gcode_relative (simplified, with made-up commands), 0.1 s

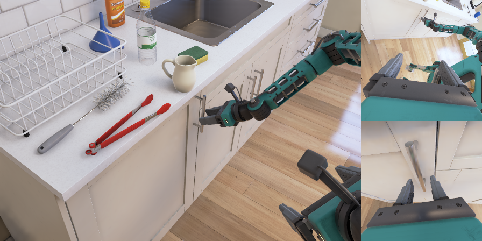R 374 -569 751, 68 -51 -53, -60 -80 0, 44. L 358 58 1123, -10 -75 -66, -87 -26 43, 94. Camera 615 339 1539, -12 -75 -65, -99 14 2

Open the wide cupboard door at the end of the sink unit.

T1 G91 G1 X5.9 Y-3.6 Z-4.1 A0.0 B0.0 C0.0 S30.2
